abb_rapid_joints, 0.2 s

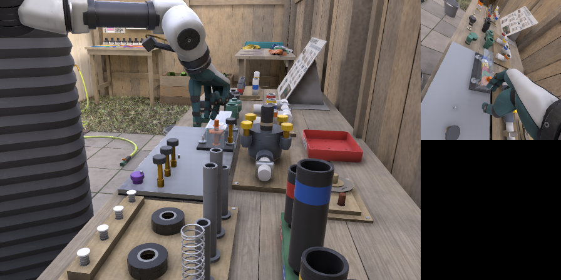R joints 0 53 88 79 -61 -46, 413 -463 117, 0 -1 -100, 79 62 0, 36, tips 15 21 124, 24 72 125, 6 73 125, -10 40 66, -21 39 60. Torso joints 450. Base. Camera 127 -1180 326, 36 87 -33, 92 -39 0
MoveAbsJ [0.0,53.3,88.3,78.6,-61.4,-46.4], vmax, fine, tool0;
g_MoveTo 36.3;
Set_thumb [15.2,21.3,124.4];
Set_index [24.0,72.3,125.3];
Set_middle [6.5,72.8,125.2];
Set_ring [-9.6,40.2,65.9];
Set_little [-21.3,39.0,59.7];
Set_torso [450.2];
Set_base [0.0,0.0,0.0];

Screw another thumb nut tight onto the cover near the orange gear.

MoveAbsJ [1.7,56.1,82.0,90.5,-72.4,-70.7], vmax, fine, tool0;
g_MoveTo 36.2;
Set_thumb [15.1,21.3,124.4];
Set_index [23.8,72.8,125.4];
Set_middle [7.0,73.6,125.1];
Set_little [-20.8,39.0,59.1];
